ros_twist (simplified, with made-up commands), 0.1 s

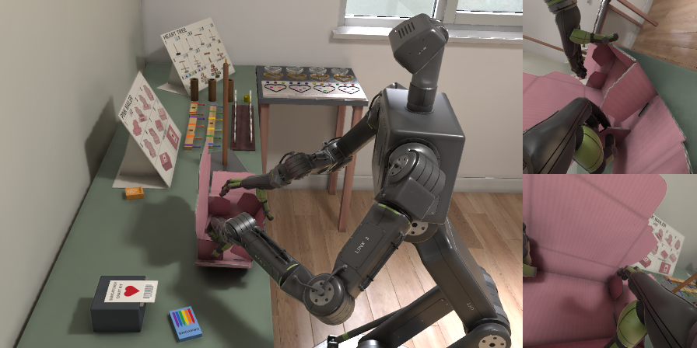R 450 -93 842, 25 10 -96, 92 -34 20, 96, tips 14 -36 106, 21 130 107, 4 131 109, -13 131 105, -31 125 83. L 508 85 813, 50 -6 -86, -6 99 -11, 0, tips 17 -38 107, 19 -51 109, 6 -46 61, -10 -43 56, -22 -42 51. Base. Camera 263 1307 1755, 9 -87 -49, -99 -12 4

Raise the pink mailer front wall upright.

right_twist: {linear: {x: 0.000, y: 0.000, z: 0.000}, angular: {x: 0.00, y: 0.00, z: 0.00}}
right_gripper: {position: 0.096}
right_thumb: {thumb_x: 0.000, thumb_y: 0.000, thumb_z: 0.000}
right_index: {index_x: 0.000, index_y: 0.000, index_z: 0.000}
right_middle: {middle_x: 0.000, middle_y: 0.000, middle_z: 0.000}
right_ring: {ring_x: 0.000, ring_y: 0.000, ring_z: 0.000}
right_little: {little_x: 0.000, little_y: 0.000, little_z: 0.000}
left_twist: {linear: {x: 0.000, y: 0.000, z: 0.000}, angular: {x: 0.00, y: 0.00, z: 0.00}}
left_gripper: {position: 0.000}
left_thumb: {thumb_x: 0.000, thumb_y: 0.000, thumb_z: 0.000}
left_index: {index_x: 0.000, index_y: 0.000, index_z: 0.000}
left_middle: {middle_x: 0.000, middle_y: 0.000, middle_z: 0.000}
left_ring: {ring_x: 0.000, ring_y: 0.000, ring_z: 0.000}
left_little: {little_x: 0.000, little_y: 0.000, little_z: 0.000}
cmd_vel: {linear: {x: 0.000, y: 0.000}, angular: {z: 0.00}}
